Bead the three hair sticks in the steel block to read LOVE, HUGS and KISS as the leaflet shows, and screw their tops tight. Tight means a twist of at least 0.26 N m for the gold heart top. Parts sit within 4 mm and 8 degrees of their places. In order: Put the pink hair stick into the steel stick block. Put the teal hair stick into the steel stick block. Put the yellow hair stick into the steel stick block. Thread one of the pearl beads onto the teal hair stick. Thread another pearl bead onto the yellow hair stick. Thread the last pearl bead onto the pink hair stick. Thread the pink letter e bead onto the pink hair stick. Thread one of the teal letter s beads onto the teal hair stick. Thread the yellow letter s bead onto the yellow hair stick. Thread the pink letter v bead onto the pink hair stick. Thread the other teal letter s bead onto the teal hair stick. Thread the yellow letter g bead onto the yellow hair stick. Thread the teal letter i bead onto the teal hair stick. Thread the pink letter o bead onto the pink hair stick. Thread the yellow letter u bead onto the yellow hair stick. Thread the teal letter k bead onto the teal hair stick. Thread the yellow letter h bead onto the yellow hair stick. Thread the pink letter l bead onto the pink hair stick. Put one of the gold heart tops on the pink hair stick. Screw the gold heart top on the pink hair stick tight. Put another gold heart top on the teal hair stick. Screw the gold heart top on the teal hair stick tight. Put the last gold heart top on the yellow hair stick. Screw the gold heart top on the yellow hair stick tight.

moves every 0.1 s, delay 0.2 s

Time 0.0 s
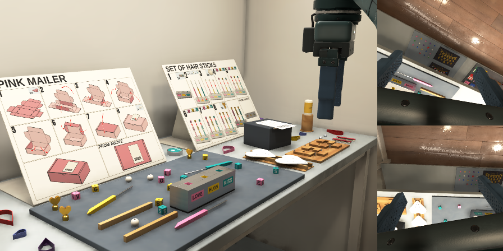C513 R612513465499600500458499409110e667493503 L554529404499600499459499409110e563507337

hold
R500497500 L500497500
R500491500e500491500 L500491500e500491500
R500482500e500482500 L500482500e500482500
R500476500e500478500 L500476500e500477501
R500474500e499477499 L500474500e501477501
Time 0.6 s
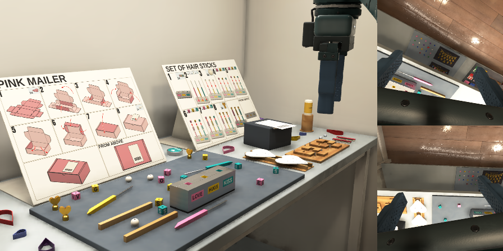C513 R612510465500600500458499409110e667491502 L554526404499600499459499409110e564505337

R500478500e500478499 L500478500e500478500
R500480500e500480500 L500480500e500479500
R500483500e500481501 L500483500e499481499
R500490500e501485502 L500489500e499486498
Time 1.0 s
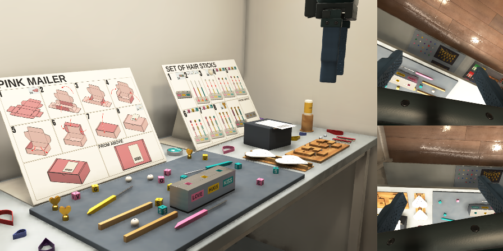C513 R612499465500600500458499409110e667481502 L554515404499600499459499409110e564495338

L500497500
R500500500
hold
hold
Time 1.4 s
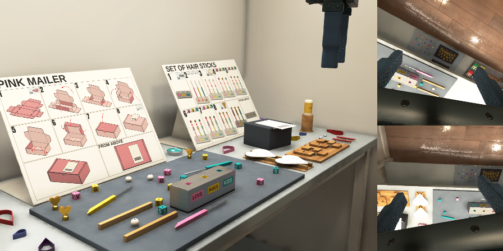C513 R612495465499600500458499409110e667475503 L554511404499600499459499409110e563489337

hold
B502501499
B510504495
B520507490
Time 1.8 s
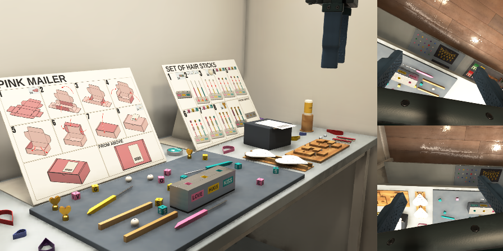C513 R612495465499600500458499409110e667476503 L554511404499600499459499409110e563489337

B530511485
B539514480
B547516476
B554518473
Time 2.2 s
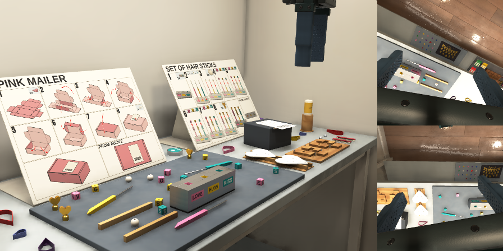C513 R605495468499600500455499411110e662475503 L544511409499600500455499410110e554489341

B558520471
B560521469
B561521469
B560520469
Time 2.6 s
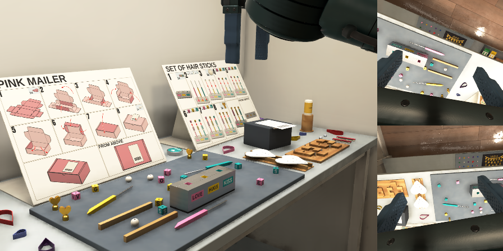C513 R587495477499600500448499415110e648475507 L521511423499600500448499415110e527489354

B557519471
B552518473
B545516477
B538513481
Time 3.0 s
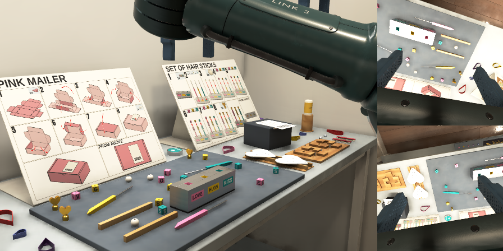C513 R568495488499600500440499420110e632475512 L498511440499600499440499420110e497489371

B529510485
B519507490
B509504495
hold
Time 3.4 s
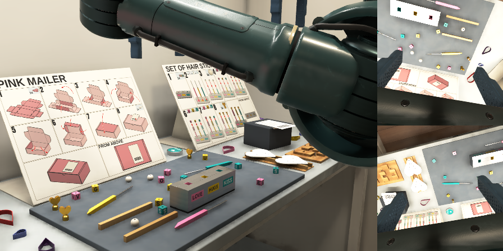C513 R558495495500600500435499424110e622475516 L485511452499600499436499423110e478489384

hold
hold
hold
R494510502501506501460e503499499 L505509498499507499460e499500497
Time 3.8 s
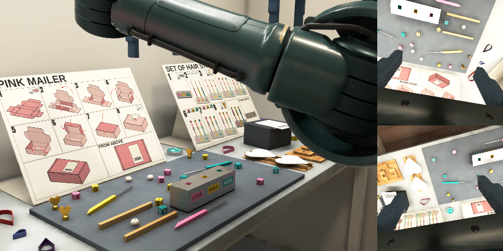C513 R558495495499600500435499424110e620475516 L485511452499600500435499424110e476489385

R489521505502513502460e505498499 L511518496498514498460e498501494
R487525506503516503460e503500500 L512521495497516497460e498501494
R486526506503516503460e499503502 L512521495497517497460e499500496
R486527506503516503460 L512521495497517497460e499499497
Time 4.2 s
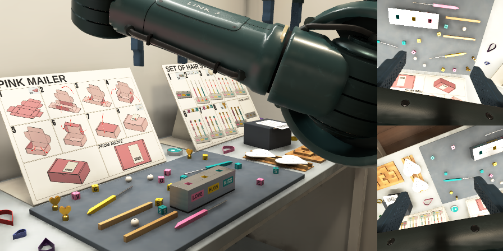C513 R554501497498600502426500433095e621475516 L488516451501600498426499433095e475489384

R486527507504517502460 L512521495496517498460e500498498
R486527506504517502460 L512521495496517498460e501497499
R486526506503516502462 L512521495496517498460e501498500
R487526506504516502500 L512521495496517498465e500503503
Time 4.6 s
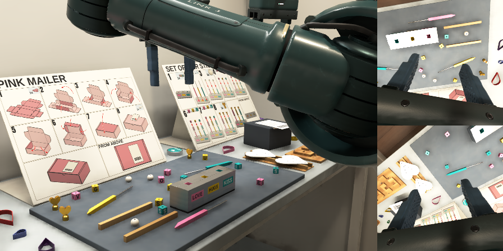C513 R548513500496600509411500454059e620476517 L493526449503600491410499455059e475489383

R487527506504516501500 L512522495496517499500
R486526507504516501500 L511522495496516499500
R486526507504517501500 L511521495496516499500e501503506
R487526506504517501500 L511521495496517500500e503497506
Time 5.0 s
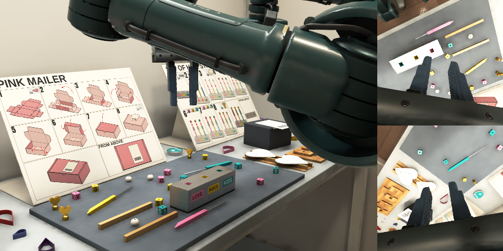C513 R542525502497599515402500478025e615478517 L498536447502599484402499481023e475490384

R488527506504516501500 L511521495497517500500e502501507
R487527506504516501500 L510522495496517500500e501506508
R487527506504517500500e478510500 L510523495496517500500
R487526506504517499500 L509524496496517501500
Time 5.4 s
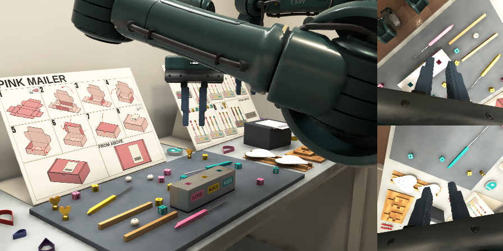C513 R536537505501598522400500504025e607480517 L503545445498598478400499507019e475491387

R488526506504516499500 L508526496496517501500
R488526506504516499500 L506529497496517501500
R487526506504516499500 L505531497497517501500
R487526505504516499500 L504534498497516502500
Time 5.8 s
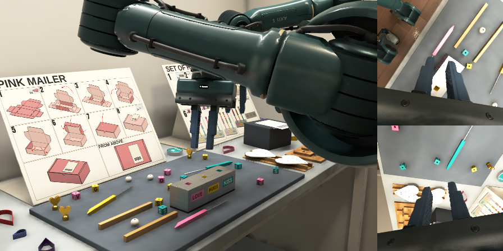C513 R530549508508596526405500530025e597484517 L507557443490596473406499533019e476496391

R488526505504516499500 L502537499497516502500
R488526506504516498500 L500536500497515502500e504514512
R488527505504517498500 L499532500498513502500
R488526504503517498500 L499519500499508501500
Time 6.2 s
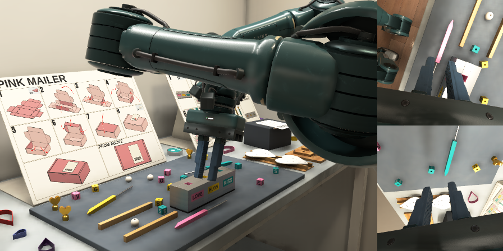C513 R525559510516594529414500550025e586489514 L508570442482594472415499553019e477503397

R488526505503516498500 L500506500
R489525505503515498500
R490522504503513498500
R494513502502508499500
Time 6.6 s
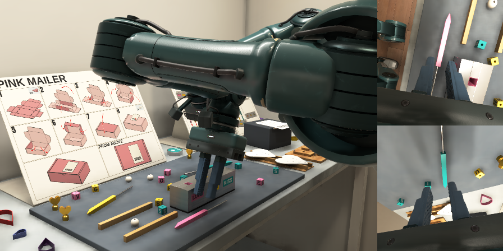C513 R520571513528592527430500571025e574497510 L508579442476593473423499564019e478507399

hold
hold
hold
hold
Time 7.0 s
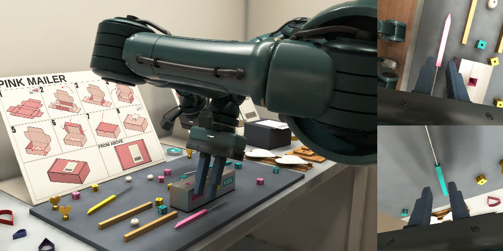C513 R517577513533591526440499580025e569503507 L508579442476593473423499563019e478507399

L497504495496500503500
L494508492493501505500
L495510494493501506500
L498510496493501506500
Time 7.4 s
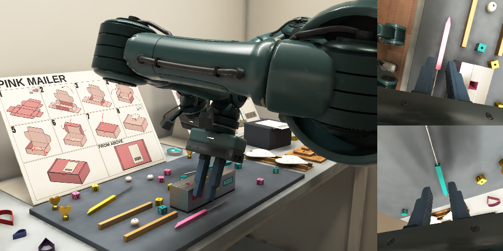C513 R517577513533591526439499580025e569502507 L507580441474591469423499564019e478507400

L500512499496501504500
L500513500
L499510500500500500500
L500507500
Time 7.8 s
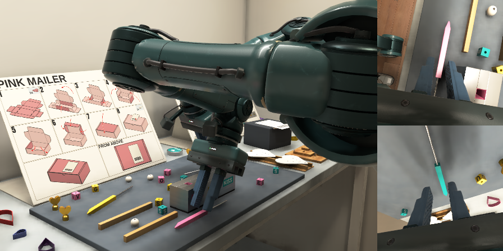C513 R517577514533591526439499579025e569502507 L506585440467587463424499565019e481510405

hold
hold
L500500500500500500487
hold
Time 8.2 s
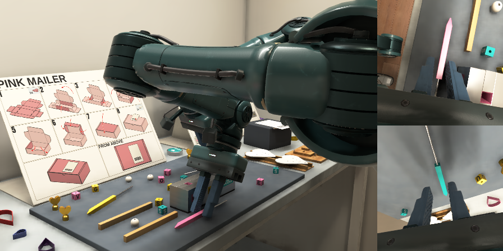C513 R517577514533591526439499579025e569502507 L506588440467587462424499565019e481512405

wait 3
L500500500500500500497
hold
hold
L501493501505500496500
L502486502510500491500
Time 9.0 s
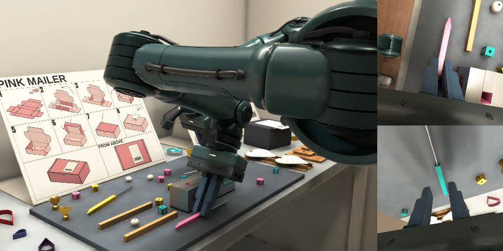C513 R517577514533591526439499579025e569502507 L506588440467587462424499565008e481512405

L502482503512500489500
L503481504513500489500
L503480504513500489500e486491469
L503479503513500488500e488491468
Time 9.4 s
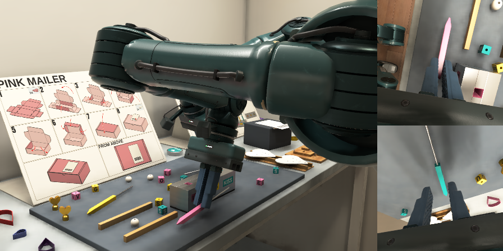C513 R517577513533591526439499579025e569502507 L507583441477594474424499565008e477509397

L503480503513500488500
L502480504514500489500
L502480504514500489500
L503480504513500488500
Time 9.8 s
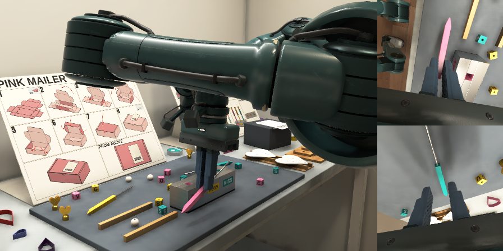C513 R517577514533591526439499579025e569503507 L508574442494600494424499565008e471506383

L502482504513500488500
L500483505513500488500
L500484505513500488500
L499484505513500488500
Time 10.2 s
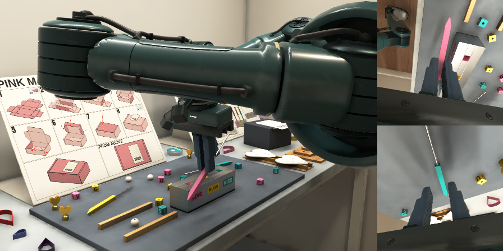C513 R517577514533591526439499579025e569503507 L509565444511598515424499565008e468508369

L497486505513500489500
L496488506514500489500
L495490507514500488500e502509475
L492492507513500488500e503509479
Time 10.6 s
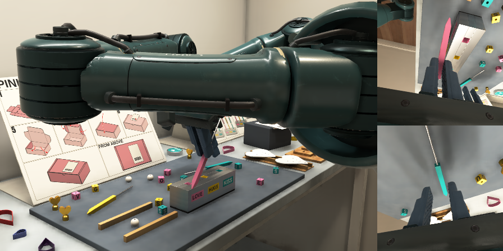C513 R517577514533591526439499579025e569503507 L509558446528590534424499565008e468512356

L491494507513500488500e504516482
L490496507513499489500e504516482
L489497508514499489500
L489497508514500489500
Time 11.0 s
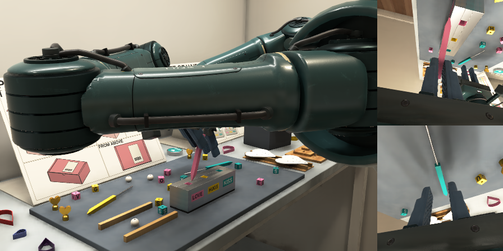C513 R517577514533591526439499579025e569502507 L506554449543574551424500565008e469518347

L489500506512500490500
L491503505509500492500
L495502503505499496500
L499501501
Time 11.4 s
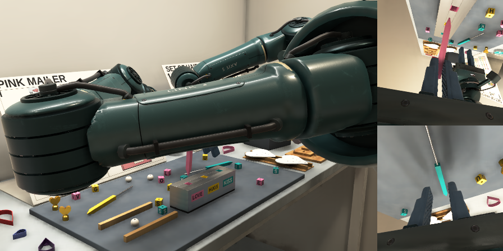C513 R517577514533591526439499579025e569503507 L501554452554555564424499565008e471525341

R500500500
hold
hold
hold
L501500500
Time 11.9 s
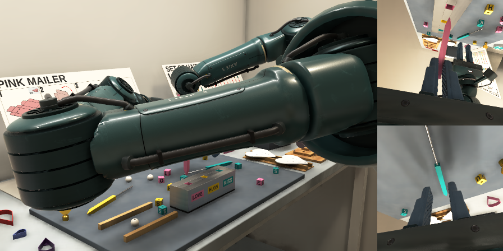C513 R517577514533591526439499579025e569503507 L500554453555550567423499564008e472527341

L502500500500501499500
hold
L500500500500500500500
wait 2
L500505500
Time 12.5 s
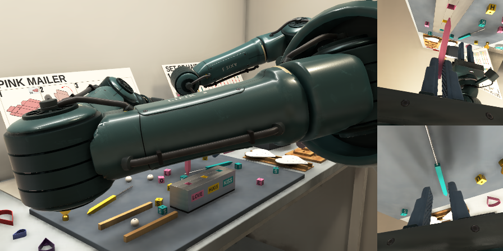C513 R517577514533591526439499579025e569503507 L500554453556550566424499565008e472527341

L501511500
L501514500
L500513500
L500513500
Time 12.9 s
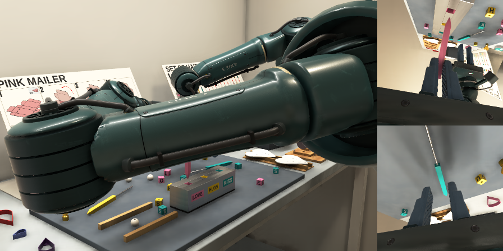C513 R517577514533591526439499579025e569503507 L500557453556550566424500564008e472528341

L500511500
L500509500
L500506500
hold
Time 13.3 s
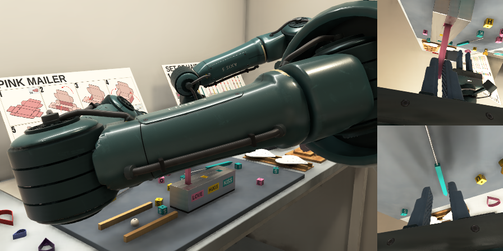C513 R517577514533591526439499579025e569503507 L500562453556550566424499565008e472531341

L500501500
hold
hold
R501509503 L500502500
R502518505500501499500 L500504500
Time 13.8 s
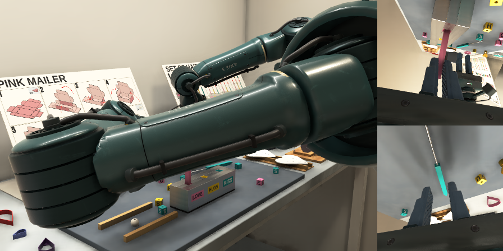C513 R517577514533591526439499579025e569503507 L500564453556550566424499565008e473532341

R501520504 L499508500
R500516501 L499512500
R500511500 L500512500e500501500
R500507500 L500510500
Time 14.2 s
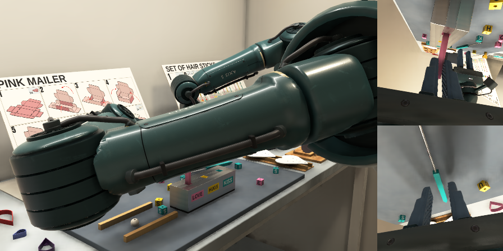C513 R518582515534591525440500580025e568506506 L500565453556550566424499565008e473532341

L500507500
L500505500
hold
hold
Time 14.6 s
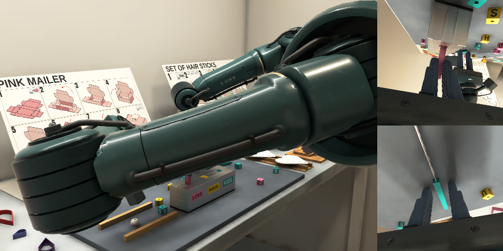C513 R518587515534590526440500580025e568508506 L500570453556550566424499565008e473533341

R500501500500500500481 L500503500500499500517
hold
R500500500
hold
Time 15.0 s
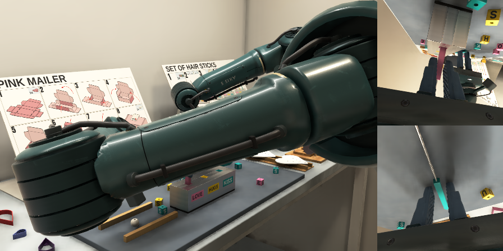C513 R518587515534591526440500580015e568508506 L500571453555550567423499564016e473534341

hold
hold
R500500500500500500497
hold
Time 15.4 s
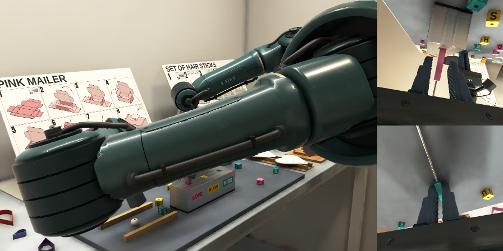C513 R518587515534590526440500580008e568508506 L500571453555550567423499564025e473534341

hold
hold
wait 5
R498485499496499505500 L490498492497500502500
R497469498492498510500 L480496485495499504500
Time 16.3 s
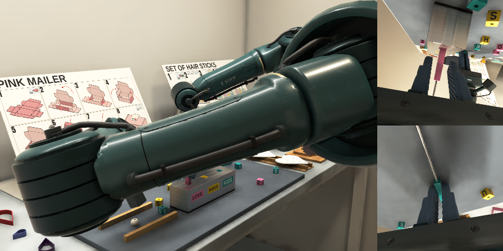C513 R518587515534591526440500580008e568508506 L500571453555550567423499564025e473534341

R497459498490498513500e528474517 L479495489492498507500
R497457497489498513500e530475515 L481497496488497510500
R497458496489498513500 L482499501486497511500
R497460494489498513500 L483500503486497510500
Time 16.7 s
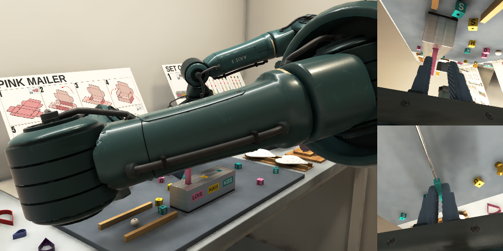C513 R516573514519597515438500578008e576501512 L493569448549560563422499562025e473530339

R498463491489498513500 L484500504487496510500
R499467488488497513500 L485499504487496510500
R500470485488497513500 L485499504486497510500
R501472482488498513500 L485499504486497510500e495482526
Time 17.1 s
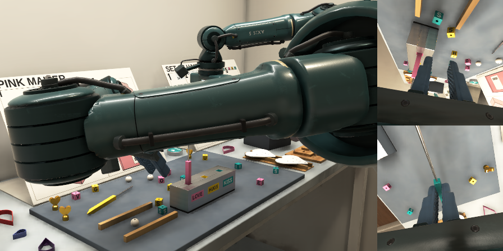C513 R515555511498600499435500576008e589494517 L485569449535579550418499558025e470523345

R501474480488498513500e525500507 L485499504486497510500e497483526
R502476479488497513500 L486498504486496509500e498485527
R502478477488497512500 L486498504486496509500e499487528
R503482476487498512500 L485499503485497509500e501487530
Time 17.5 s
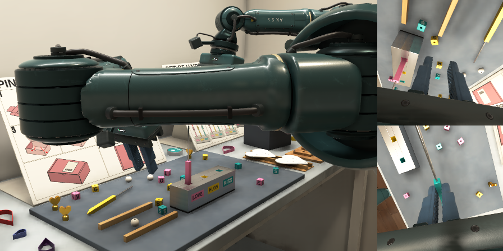C513 R516543503478596481432499573008e601494521 L478568451520592533416499554025e468516356

R503484475487498512500 L485498504485497509500
R504487474487497512500 L486497504485497509500
R505491472487497512500 L486496503486497508500
R505497471487498512500 L485497503486496508500
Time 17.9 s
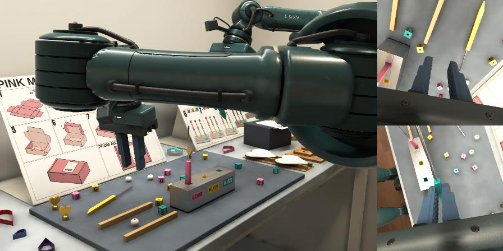C513 R517535492462584462429500571008e610497524 L472567453506599512413499549025e468510369

R505505474487497512500 L485497503485496508500
R504513478487497512500 L486497504485497508500
R502523484486498512500 L486496504485497508500
R501532489486498512500e513533500 L487496503486497507500
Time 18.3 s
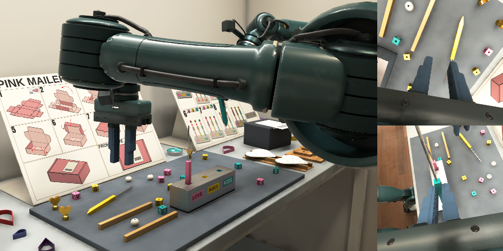C513 R519535480450567445426500567008e619505526 L465566454494599489410500544025e471506383

R501536494488498511500e512531499 L493498502492498504500
R500534497490498508500e507530498
R500521499495499505500e504520498
Re502506499
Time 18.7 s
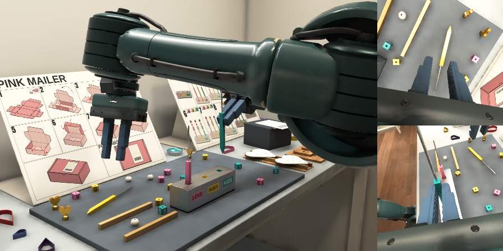C513 R520550476442546433424500565008e625518526 L461565455487595473409499541025e476505395

R500500500500500500500
hold
hold
hold
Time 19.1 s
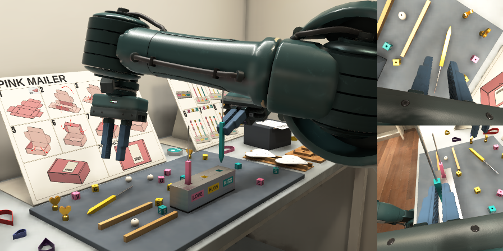C513 R520553476441543431424499565008e626523525 L461564455487595473409499541025e476505395

R498506499
R496512499
R497514499
R499514500
R501513500
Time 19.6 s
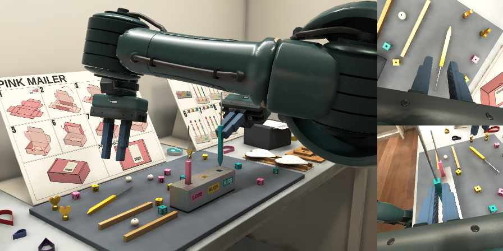C513 R519556475441543431424500565008e624525525 L461564455487596473409499541025e476505395

R500511500
R500509500
R500506500
R500503499
